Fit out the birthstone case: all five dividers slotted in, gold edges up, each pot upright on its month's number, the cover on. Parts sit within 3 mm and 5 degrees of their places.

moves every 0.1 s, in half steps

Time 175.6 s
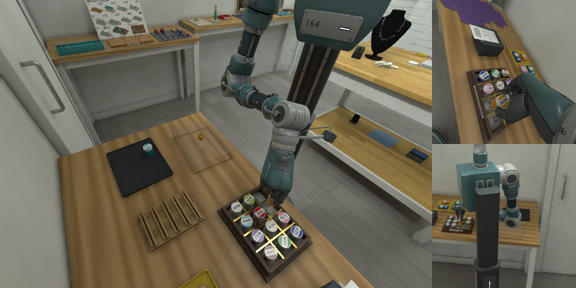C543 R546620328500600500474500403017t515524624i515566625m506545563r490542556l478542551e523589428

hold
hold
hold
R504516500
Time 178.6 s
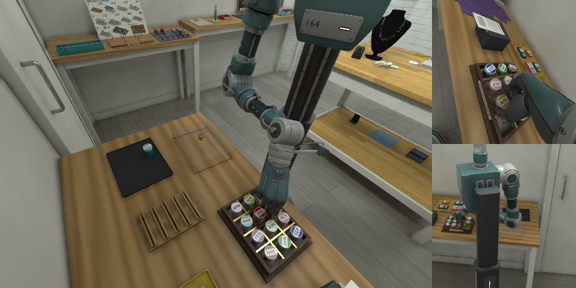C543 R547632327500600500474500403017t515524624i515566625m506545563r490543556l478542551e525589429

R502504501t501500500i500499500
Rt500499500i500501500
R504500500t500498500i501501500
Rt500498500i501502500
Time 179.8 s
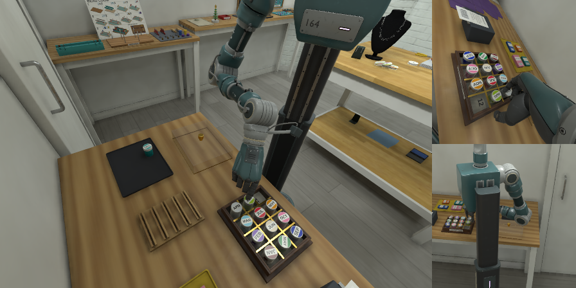C543 R527623339500600500475500403032t515514624i515579626m506544573r490542563l478539557e509583442

R391496563e424442575
R391498563l500500502e426434571
R391500563r500499501e430426569
R390500565e435418565
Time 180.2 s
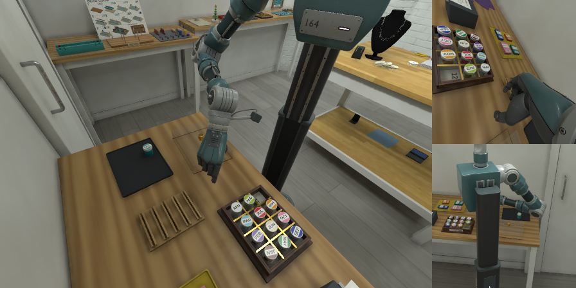C543 R503623352500600500475500403032t515514624i515579626m506544574r490541565l479539559e494569457

R388498564e439412558
R388498564501502503500e442408550
R391500563
R391498563
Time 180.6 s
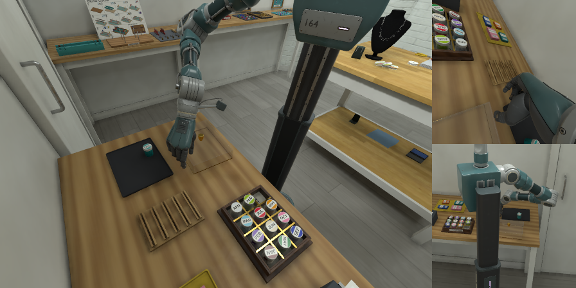C543 R479623366500600500474500403032t515514624i515579626m506544574r490540566l479539559e481550468

R391498563
R391500563500500500500
R394504562
R401508558
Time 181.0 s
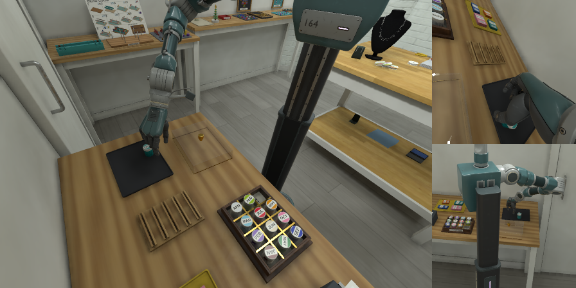C543 R455623379500600500475500403032t515514624i515579626m506544574r490540566l479539559e473532471

R415512550
R441516536
R467518522
R490514508
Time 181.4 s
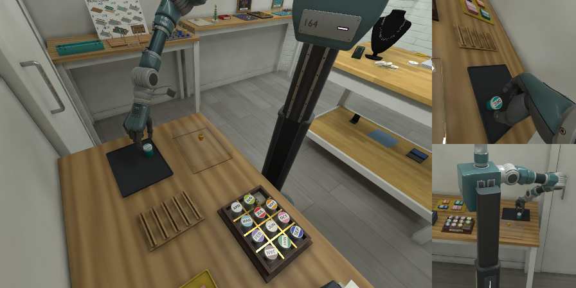C543 R441626387500600500474500403032t515514624i515579626m506544574r490540566l479539559e471528470

hold
hold
hold
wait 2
R507498500
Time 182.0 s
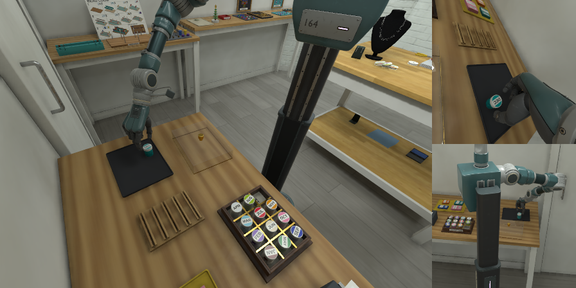C543 R440627388500600500474500403032t515514624i515579626m506544574r490540566l479539559e471528470

hold
hold
hold
R509510496t500505500i500495500
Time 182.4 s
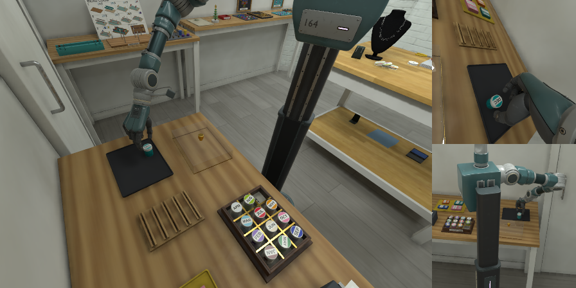C543 R440628388500600500474500403032t515514624i515579626m506544574r490540566l479539559e471528470

R512524496498498499500
R509526496t500505500i500494500
R507520497t500504500i500494500
R506510499t500504500i500494500
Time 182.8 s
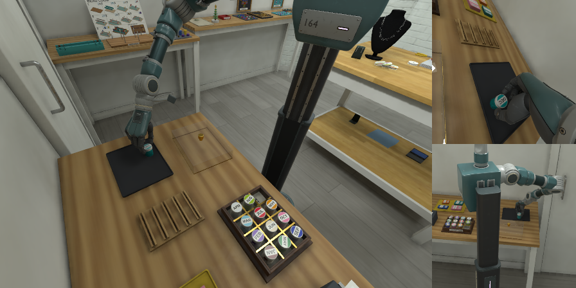C543 R441633387501600500475500403023t515520624i515572626m506544574r490540566l479539559e472533469

Rt500504500i500494500
Rt500504500i500494500
Rt500505500i500494500
Rt500501499i500497499
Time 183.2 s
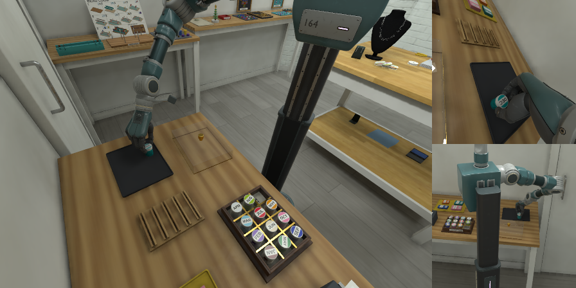C543 R441633387500600500475500403018t515523625i515567626m506544574r490540566l479539559e472533469

R506494499t501506499i501493498m500500499r500500499
R507470497t501510498i502489497m500500497r500500497l500500497
R514444493t501513498i502488497l501500497
R541434481m500500497r500500497
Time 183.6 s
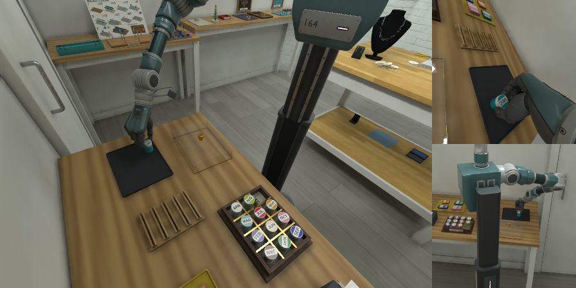C543 R443626386500600500475500403016t515523625i516566626m506544571r490540563l479539557e471528470

R573438468t501513497i501488497m500500497r500500497l501501498
R600454455m500500497l501501498
R616470446m500500497r500500497l500500498
R620484442m500500497r500500497l500500498
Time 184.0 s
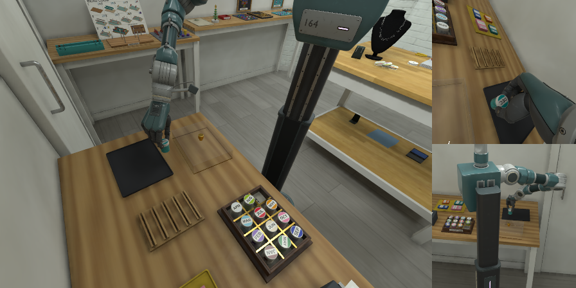C543 R464617376500600500475500403016t515524624i515566626m507544568r490540560l479540554e472527472

R620492442
R621498440m500500497r500501498l500501498
R621498440
R623498441
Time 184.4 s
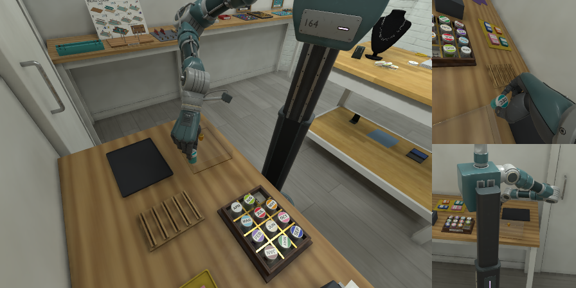C543 R489616364500600499475499403016t515524624i515566626m507544565r491541558l479541552e479548468

R623500441m500501498r499501499l500501499
R623500441
R622500443
R622500443t500512497r500501499l500500499
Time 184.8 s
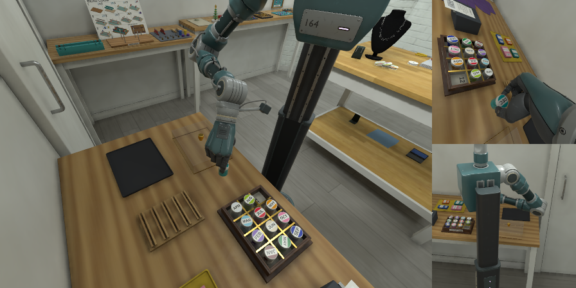C543 R514617351500600499475499403017t515524624i515566626m507545563r490541557l478542552e493570456

R621502444
R612502448
R598506454
R574510466
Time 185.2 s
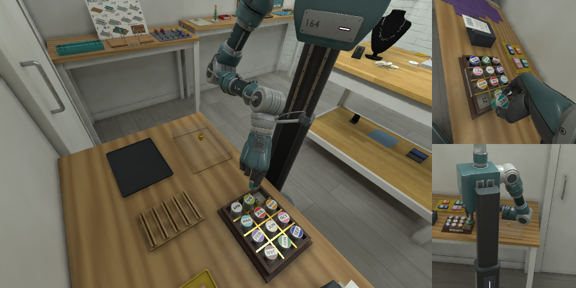C543 R537618340500600499475500403017t515524624i515566626m507545563r490542556l478541551e509583441

R549510479
R523506491
R508502498
hold
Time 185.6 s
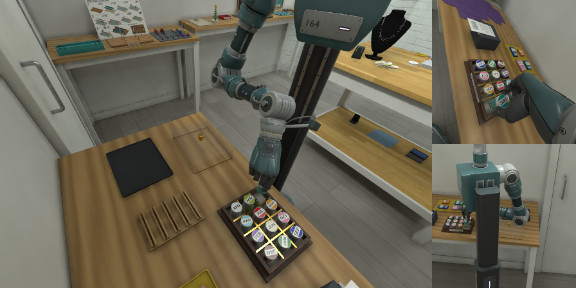C543 R541619338500600499475499403017t515524624i515566626m507545563r490542556l478541551e514586437

hold
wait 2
R500500500
R499502502
hold
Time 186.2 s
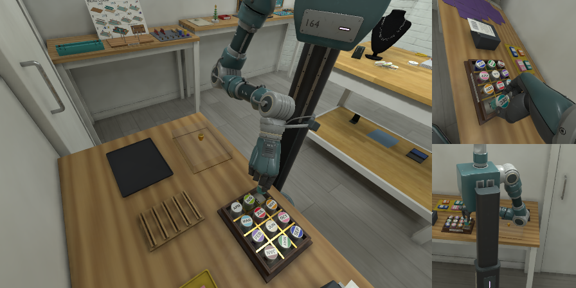C543 R540619338500600499475499403017t515524624i515566626m507545563r490542556l478541551e514586438

hold
hold
R504516498502500501500
R505534496
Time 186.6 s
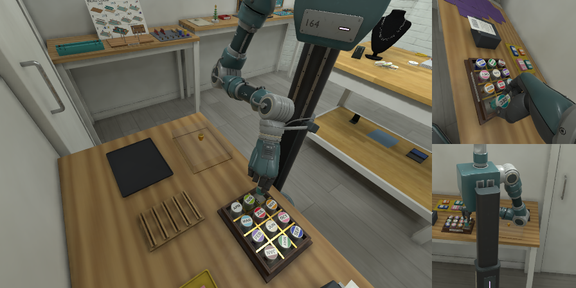C543 R540622338500600500475500403017t515524624i515566626m507545563r490542556l478541551e514586438

R505544496
R503546499e501498503
R502540501e499498502
R502528501e501500503
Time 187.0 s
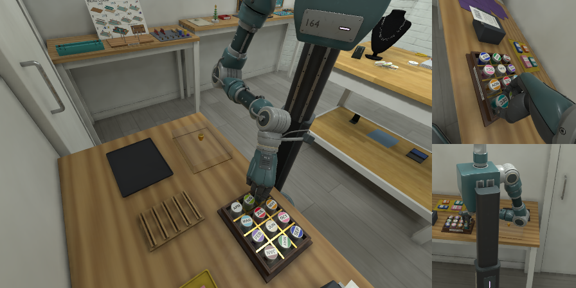C543 R540630337500600500475500403017t515524624i515566626m507545563r490542556l478541551e515586438

Re502500501
R504502500
hold
hold
R502502501t500506499i501493499
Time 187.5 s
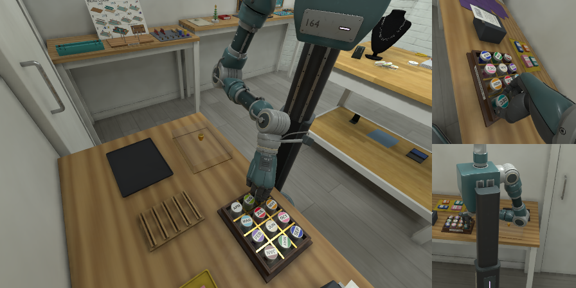C543 R541632337500600500475500403017t515524624i515566626m507545563r490542556l478541551e515586438

R502504501t500501500i500499500
Rt500499500i500501500
Rt500499500i500502500
Rt500498500i500502500
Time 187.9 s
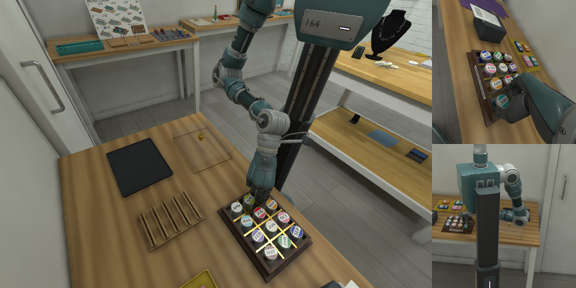C543 R540632338500600500475500403020t515522624i515569626m507545563r490542556l478541551e515586438

R503498499t500497500i500503500
R503478499t500492500i500509500m500499504r500500503l500499503
R498458499t500492500i500510500m500498507r500499504
R486448496t500495500i500508499m500498508r500497505l501498506
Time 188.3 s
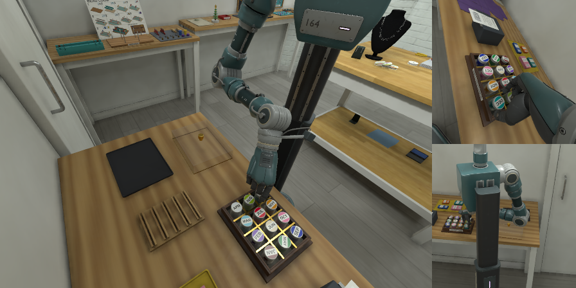C543 R540628337500600500475500403029t515516624i515576626m507544567r490542559l478541553e515586438

R470450491m500500506r500499505
R454466487m500501504r500500504l500500503
R443486485m500501503r500501503l500500502
R452496486r500500502l500500502
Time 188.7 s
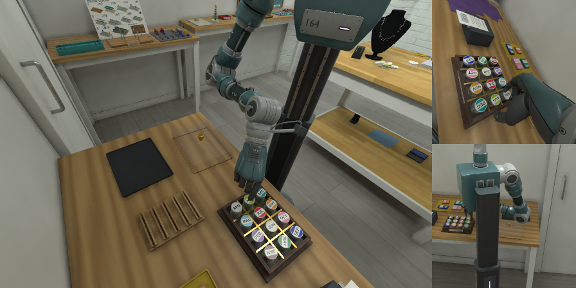C543 R529621335500600500475500403033t514514624i515580625m507544574r490541564l478540558e509584436

R466500490r500500502
R484500495
Rr500500501l501500501
hold
hold
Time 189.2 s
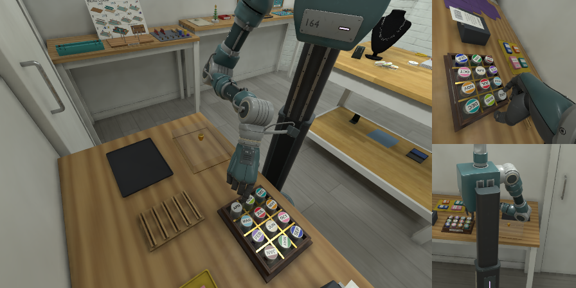C543 R526621334500600500475500403033t514514624i515580625m507544574r490540566l479539560e506582435

Rt501499500i501501501m500500501
Rt500494501i502508502m499501512
R502498501t500485501i505515501m498509532
Rt500478500i506522499m499537547
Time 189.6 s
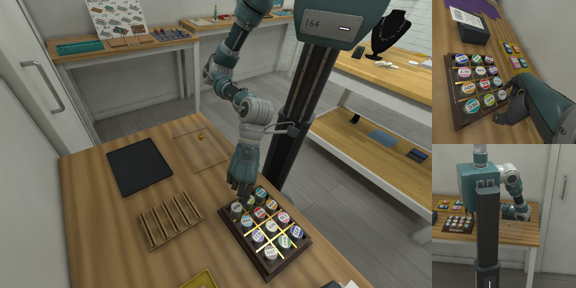C543 R526621334500600500475500403050t515504626i518591627m505547597r490540566l479539560e506582436

Rt501480498i506515499m500559538
Ri505511498m502547519
Rm502529502
Rm501512499
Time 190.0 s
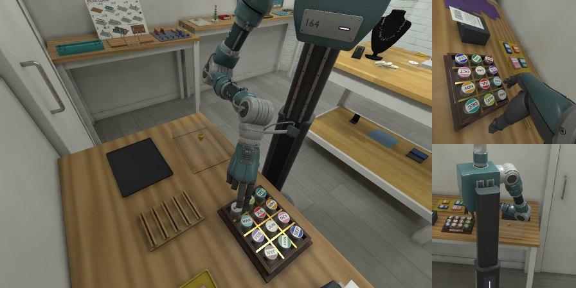C543 R526620334500600500475500403096t515488623i524604625m506602626r490540566l479539560e506582436

Rt500499500
R497496512t500505501i500494501m500492500
R487488532500498500500t500511501i500489500m500488500
R471486557500492500500t500513501i500490500m500488500e454468556
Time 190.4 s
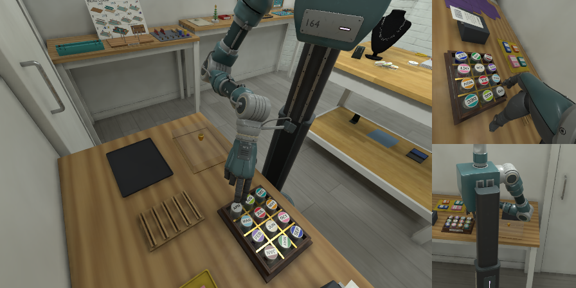C543 R524619338500600500476500403087t515494624i524595627m507596625r490540566l479539560e504581439

R455488585500484500500t500512501i500494499m500489500e433442586
R443492604500480500500i500493499m500488500e422416607
R442494610500476500500i500489500m500488500e419394607
R442498610500474500500t499501498i500489500m500495500e422374600
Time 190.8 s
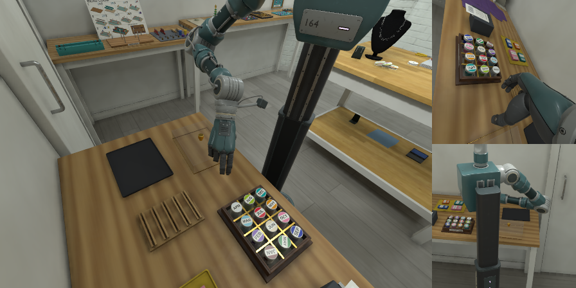C543 R512617360500600500492500400064t516504625i524584626m507582625r490540566l479539560e489565459

R443498608500476500500t499506499i500495500m500497500e428356587
R442500610500476500500t500509500i500498500
R440502609500474500500t500502500i500498500m500497500
R443504604502476501500t500500499i500499500m500499500
